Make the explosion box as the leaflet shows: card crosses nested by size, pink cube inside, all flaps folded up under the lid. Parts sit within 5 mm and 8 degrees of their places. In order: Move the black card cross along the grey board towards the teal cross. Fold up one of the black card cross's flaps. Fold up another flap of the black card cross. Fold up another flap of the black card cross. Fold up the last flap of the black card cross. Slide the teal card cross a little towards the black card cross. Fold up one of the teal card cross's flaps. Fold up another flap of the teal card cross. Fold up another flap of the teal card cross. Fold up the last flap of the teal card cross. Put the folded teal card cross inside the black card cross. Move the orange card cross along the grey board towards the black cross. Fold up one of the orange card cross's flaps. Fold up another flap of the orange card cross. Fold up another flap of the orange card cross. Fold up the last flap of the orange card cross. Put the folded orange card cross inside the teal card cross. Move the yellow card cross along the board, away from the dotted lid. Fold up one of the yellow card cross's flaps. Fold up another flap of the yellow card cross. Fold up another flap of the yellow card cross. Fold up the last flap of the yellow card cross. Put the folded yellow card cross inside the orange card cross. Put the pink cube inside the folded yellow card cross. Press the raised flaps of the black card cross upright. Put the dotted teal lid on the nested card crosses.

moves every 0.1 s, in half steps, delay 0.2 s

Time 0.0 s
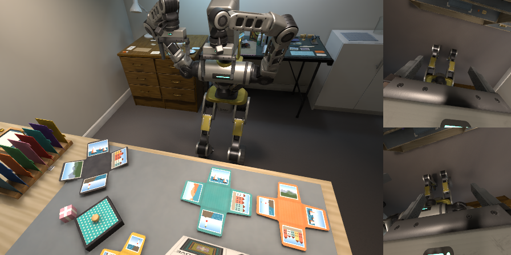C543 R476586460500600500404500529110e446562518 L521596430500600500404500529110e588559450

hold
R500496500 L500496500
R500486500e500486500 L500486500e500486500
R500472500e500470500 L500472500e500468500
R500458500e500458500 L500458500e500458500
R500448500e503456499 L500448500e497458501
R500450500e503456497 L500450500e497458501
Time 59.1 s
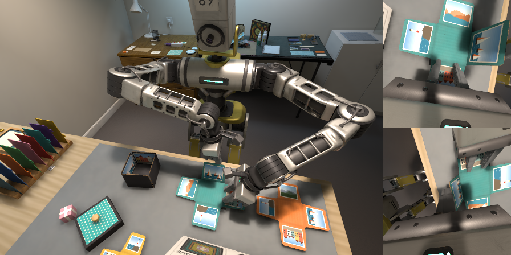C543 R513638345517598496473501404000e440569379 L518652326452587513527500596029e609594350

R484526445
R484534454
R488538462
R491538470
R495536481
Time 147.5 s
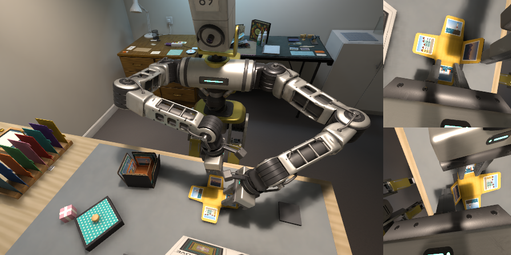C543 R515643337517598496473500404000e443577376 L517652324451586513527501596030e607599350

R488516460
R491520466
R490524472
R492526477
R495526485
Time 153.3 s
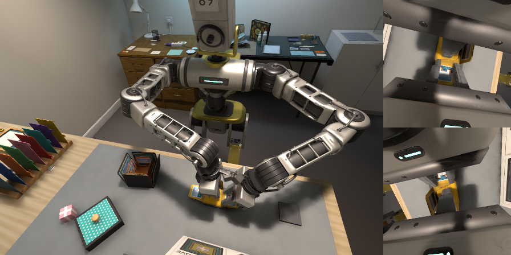C543 R511650326517598495474500404000e447584374 L517652324452587514528500596030e607599350

hold
hold
hold
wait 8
R499486493
R497472486
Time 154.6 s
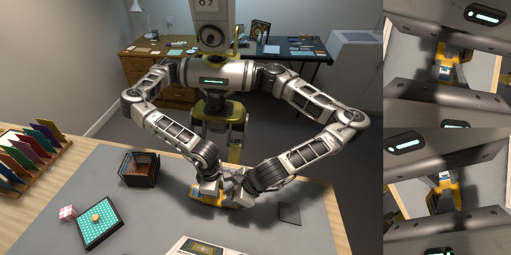C543 R511651326517598496474500404000e447585374 L517652324452587514528500596030e607599350

R495468481
R492474477
R493480471
R490484468 L500504500500500500496
R489490463 L501490498498500499500
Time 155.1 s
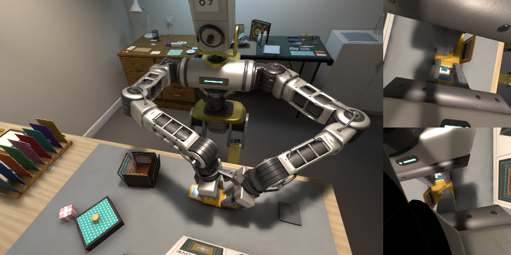C543 R510644320517598496474500404000e449583373 L517652324452587514528500596030e607599350

R486494462 L503472499e501478498
R474496469e510498498 L508448497496500498500
R455498483e484494502 L510436502496500498500
R438498502 L497440523e507478503
R429506524 L481458544498500499500
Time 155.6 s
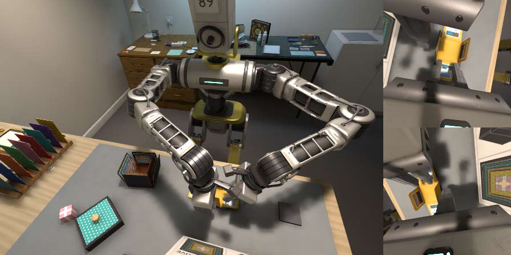C543 R502642313517598496474501404000e451583373 L519641325453587511527502596026e609592351

R433510546500502500500 L475484548496500498500
R446516562 L476510542
R459522572 L485528524498500499500
R467528573e437494536 L495530507496502498482
R475534559 L500518500496502500500
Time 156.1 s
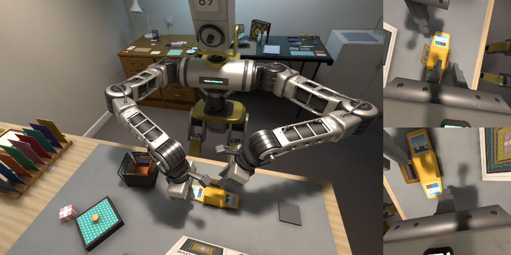C543 R487647327517598495473500404000e430583381 L513641334454588509528504596026e608592350

R484536539 L500506500495500502482
R493536521502502501500 L501502503490500504500
R500528506 L501502507482500506500
R512516498
R522504494
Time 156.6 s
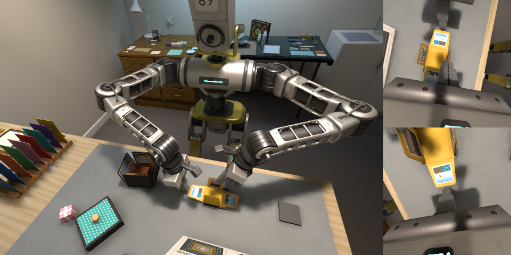C543 R484654334517598496472500404000e423585385 L514643335452588502528514595001e610593351

R518494494 L500500500500500500500
R510484496
R510476498
R512472498
R514470497
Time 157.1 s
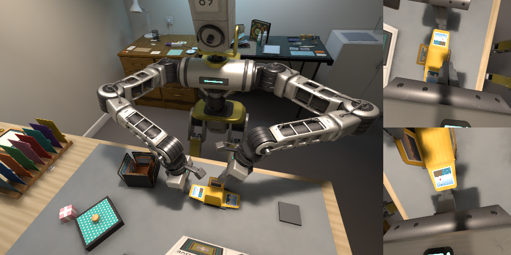C543 R487652334516599496472501404000e425584383 L514643335452588500527515595001e611592352

R519470495
R527470492
R532474490
R540480488e533486483
R545488486499500497500e533492483
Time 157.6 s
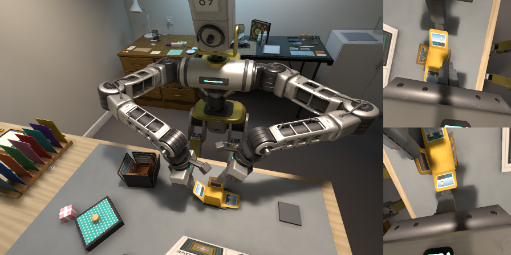C543 R493645332517599496472501404000e429581382 L514643335452588500528515595001e611592352

R545498486494500484500e509510493
R543508485491500470500e486530503
R538516488489500463500e472542510
R535522489488500462500e468546515
R527526492488500462500
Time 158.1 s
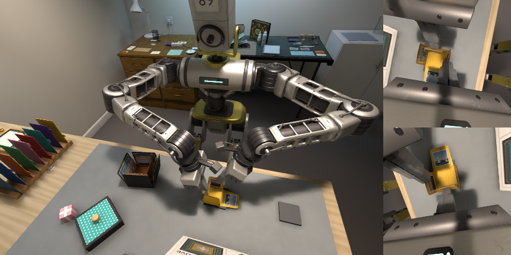C543 R504646328537592490472501404000e430585380 L514643335451587500528515595001e611592352

R520524493489500465500
R513520495492500477500
R510516498
hold
R502504501
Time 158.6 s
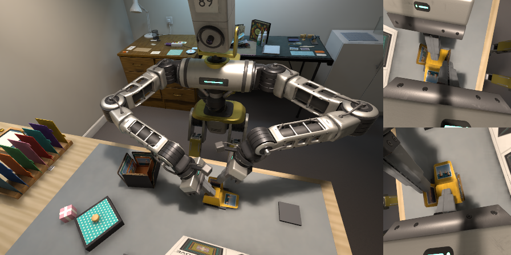C543 R509651327555582484472500404000e425596383 L514643335451587500528515595001e611593352

R500502500
hold
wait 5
R495494502502500505500
R488486504505500513500
R481478505508500523500
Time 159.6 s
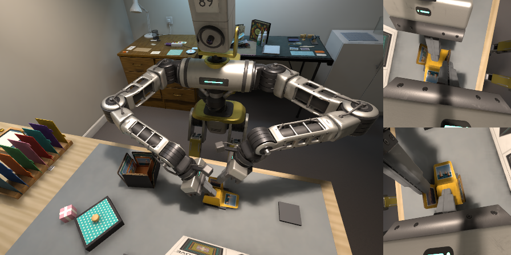C543 R508651327554583485472500404000e425596383 L514643335451587500528515595001e611593352

R475476507510500532500
R470478509511500535500
R468484510509500534500e530452486
R466490509508500532500
R468492510508500527526 L500502500500500500513
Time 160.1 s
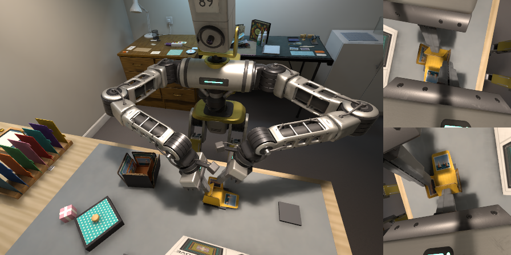C543 R501645329529595492472500404000e431584380 L514643335451587500528515595001e611593352

R477488508502500512500
R490482502494500498500
R496474500490498492500 L500498500
R499468502491498490500
R508464508491500490500 L505500498
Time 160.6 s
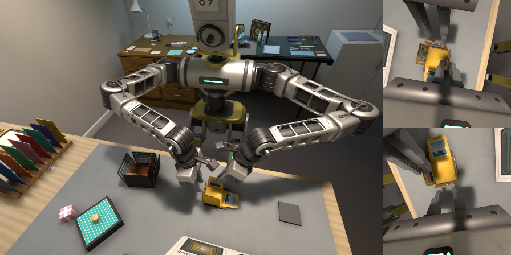C543 R496640331522597490473497404026e429580382 L514643335451587500528515595014e611593352

R519466512491500490500 L508500497
R533482520491498490500 L518494494500500494500
R544496525491500490500e496492505 L528488490501500487500
R546508526491500490500 L537488483502498486500
R541514521491498490500 L544496477503498484500
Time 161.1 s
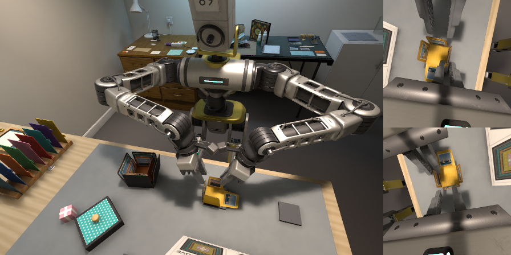C543 R503635335531594483472492404026e426578384 L517642334455589501528514595014e612591352

R525526513491498490500 L545510465503500484500
R508532501491500490500 L541526454503500484500e498494499
R502530496491500490500e487520505 L540536452503498484500
R500522496490500492482 L536536455503498484486
R499510497493500495500 L526540470503500484500
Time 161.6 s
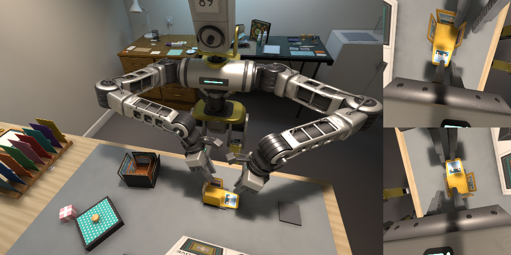C543 R508641338539589476472487405026e424582385 L529645324469595503529507596014e612590353

R497506501499500497474 L515542485503500484500
R500500500 L505534493502498486500
L499524497502498486500
L488512504
L480502507
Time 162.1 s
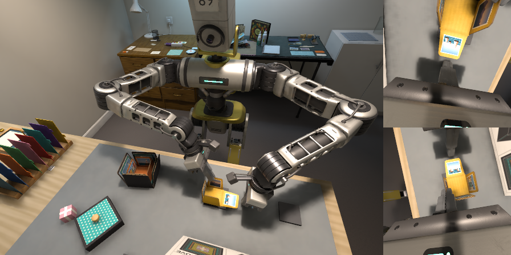C543 R508643337541587474472485405001e423583385 L532655320483598505528500596000e606591349

L484494506
L492486503
L492478503
L490474504
L485470505
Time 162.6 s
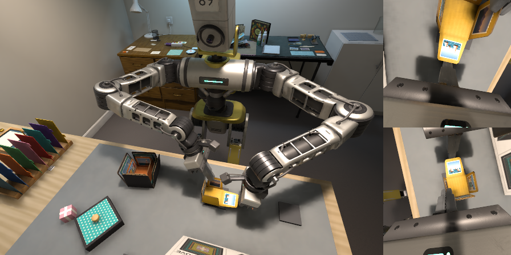C543 R508643337541588474471485405001e423582385 L530653321484599505528500596000e604590348

L482468507
L475470509
L468474510
L460480512
L455490514501500503500
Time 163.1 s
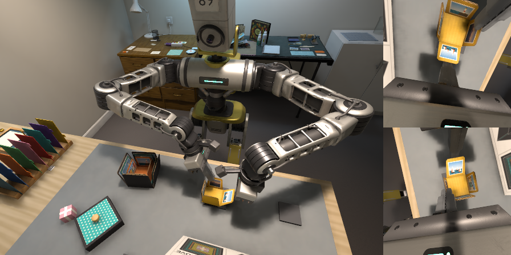C543 R508643337541587474471485405001e423582385 L525645322484599505528500596000e600587347

L455502514505500515500
L458512513509500530500
L466520509512500538500
L470526509512500538500
L477526508511500537500
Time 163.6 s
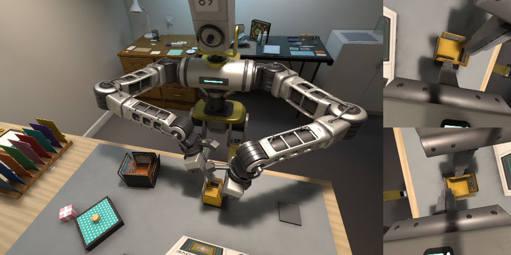C543 R508643337541587474471485405001e423583385 L513647326463592511528499596000e599592346

R500500500503498499500 L482522506509500534500e529536514
R498500495512500496500 L488516504506500522500
R498500490522500494500 L493512501
R499500493518500494500 L495508502501500503500
R499500497
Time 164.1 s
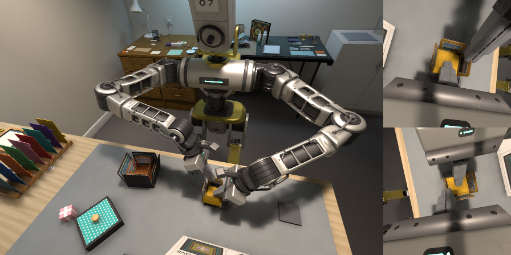C543 R508643336544588483472496404001e424585385 L509651327445582516528500596000e604600349

hold
hold
R500500500498500499513
hold
R500500500500500500500
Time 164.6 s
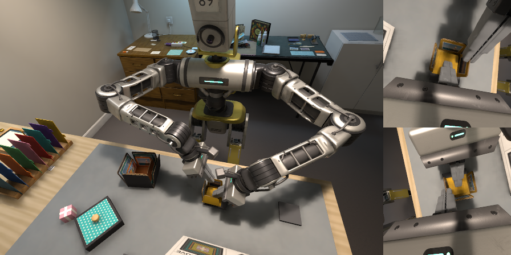C543 R508643336544588484472497404014e424585384 L509651327445582516528500596000e604601349

hold
R500498500
R500496500
R500486500 L503500499501500498500
R500470500 L505496498
R502468490502500501540 L507494499499500497500
R505484472506500502540
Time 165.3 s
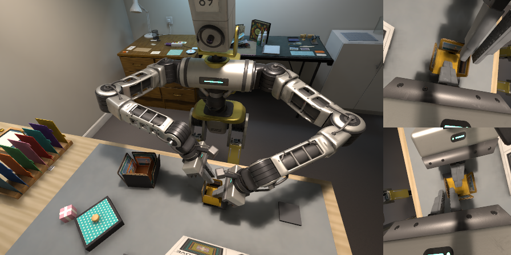C543 R508639336544588484471497404014e423584385 L509651327445582517528500596000e604600349

R506498459507500505540
R507502457507500505540e538498477
R504502469505500504540
R501502487501500503540
R499502497500500500540
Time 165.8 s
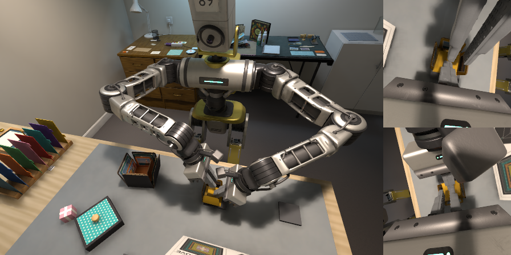C543 R509637328541590488472501404015e431583380 L510650327446583516528500596000e605600349

R500500500500500500536
hold
hold
hold
R500512500
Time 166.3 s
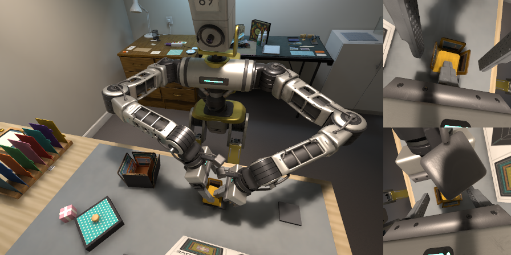C543 R509637327541591489472501404090e432583380 L510650327446583516528500596000e605600349

R500524500500500500472
R500522500
R500510500
hold
hold
R500500500500500500489
